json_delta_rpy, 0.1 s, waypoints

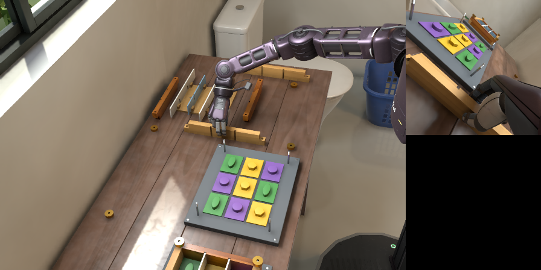R 584 -230 32, 0 1 -100, 26 96 1, 13, tips 13 27 104, 20 52 105, 6 52 106, -8 34 50, -18 33 44. Base. Camera 516 941 1076, 9 -74 -67, -100 -5 -7

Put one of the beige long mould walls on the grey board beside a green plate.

{"arm": {"position": {"x": -1.9, "y": 4.5, "z": 24.2}, "rotation": {"roll": -0.1, "pitch": -0.2, "yaw": -0.2}, "grip": 0.00, "thumb": {"thumb_x": 1.8, "thumb_y": 17.0, "thumb_z": -6.2}, "index": {"index_x": -1.5, "index_y": -8.9, "index_z": -3.0}, "middle": {"middle_x": -0.8, "middle_y": -9.9, "middle_z": -4.1}, "ring": {"ring_x": -0.1, "ring_y": 0.1, "ring_z": -0.4}, "little": {"little_x": 0.1, "little_y": 1.0, "little_z": -0.3}}, "base": {"forward": 0.0, "left": 0.1, "turn_left": 0.0}}
